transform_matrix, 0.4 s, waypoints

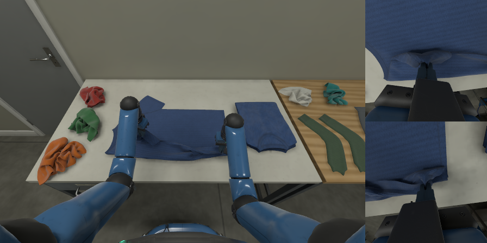R 506 -201 881, -1 4 -100, -4 -100 -4, 4. L 585 215 913, 5 -2 -100, -38 -93 0, 5. Base. Head 0 52. Camera 105 0 1625, 62 0 -79, 0 -100 0
right matrix: 0.999 -0.042 -0.010 0.506 -0.041 -0.998 0.036 -0.201 -0.012 -0.036 -0.999 0.881; gripper: 0.004
left matrix: 0.925 -0.377 0.048 0.585 -0.377 -0.926 -0.016 0.215 0.050 -0.003 -0.999 0.913; gripper: 0.005
base: 0.000 0.000 0.000
head: -0.002 0.907

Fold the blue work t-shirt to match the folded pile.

right matrix: 0.995 -0.081 0.055 0.485 -0.085 -0.993 0.076 -0.202 0.048 -0.080 -0.996 0.895; gripper: 0.000
left matrix: 0.969 -0.174 0.174 0.539 -0.175 -0.985 -0.008 0.216 0.173 -0.023 -0.985 0.941; gripper: 0.007
head: -0.010 0.910
